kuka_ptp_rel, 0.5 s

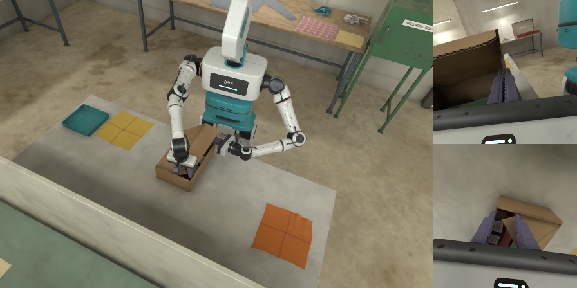R joints 97 -5 -119 26 -55 92 28, 590 -72 158, -16 3 -99, -2 -100 -2, 45. L joints 30 39 -63 106 -46 46 -98, 304 -69 147, -22 -97 -5, -97 22 -10, 2. Torso joints 400. Base. Camera 1344 238 1327, -64 -14 -75, -30 95 7

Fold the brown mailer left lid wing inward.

R: PTP_REL {A1 1.56, A2 1.99, A3 -0.41, A4 4.69, A5 -0.69, A6 -2.70, A7 3.35}
R: GRIP(85.4)
L: PTP_REL {A1 -0.88, A2 0.59, A3 0.18, A4 0.95, A5 0.11, A6 -1.06, A7 0.02}
L: GRIP(0.0)
